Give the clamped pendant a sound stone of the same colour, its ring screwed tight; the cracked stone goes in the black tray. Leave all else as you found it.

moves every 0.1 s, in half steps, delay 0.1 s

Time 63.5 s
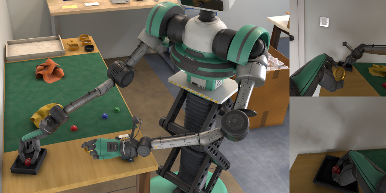C532 R389741511491588454402500518011t516529624i516565625m507545563r490543556l478542551e477682588 L451717510435558549576547545026t514481624i514425625m506455562r490457556l478458551e583679492

hold
R500500500
Rt500508498i500492498
R500502500t500503499i500497499
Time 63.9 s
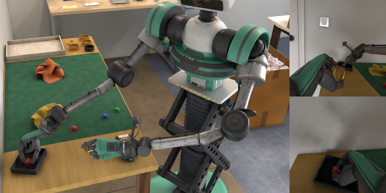C532 R389741511491588454402500518011t516529624i516565625m507545563r490543556l478542551e477682588 L451717510435558549576547545026t514481624i514425625m506455562r490457556l478458551e583679492

R502506501t500499500i500501500
Rt500499500i501501500
R502502501500502500500t500498500i501502500
R500490500t499497500i500502500
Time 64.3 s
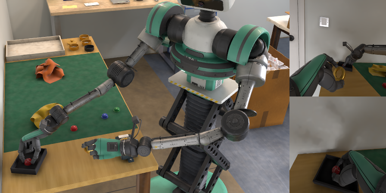C532 R389741511491588454402500519013t516528624i516567625m507545563r490543556l478542551e477682588 L451717510435558549576547545026t514481624i514425625m506455562r490457556l478458551e583679492

R501470503t499493500i500505500m500500502r500499501l500499501
R507446514495502502500t499493500i499505500m500499506r500500503e507528537
R520432530488506504500m500500506r500498506l501498503e516546561
R535430551480512507500m500500506r500499503l501497504e535564579
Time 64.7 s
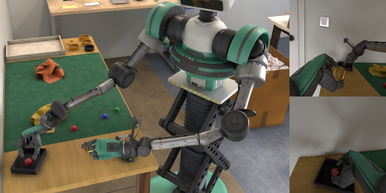C532 R390734513489587452402499521022t515521624i515572625m507544567r490542558l478541552e478685591 L451717510435558549576547545026t514481624i514425625m506455562r490457556l478458551e583679492

R547430571473516508500i500501500m500500505r500497504l501499505
R557444588468520509500m500499504r500498503
R564458597466520510500r500499503l500501503
R570480604465522512500l500500502e597548608
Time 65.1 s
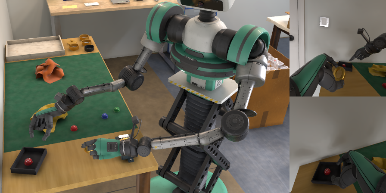C532 R400720527478576438405498532024t515520624i515574625m507543573r490539564l479539558e488698609 L451717510435558549576547545026t514481624i514425625m506455562r490457556l478458551e583679492

R572494609468522511500m500500501r500501502e604534607
R572502609480522507500e596518599
R571504606494522500500e577502592
R569514601504520495500e572494579
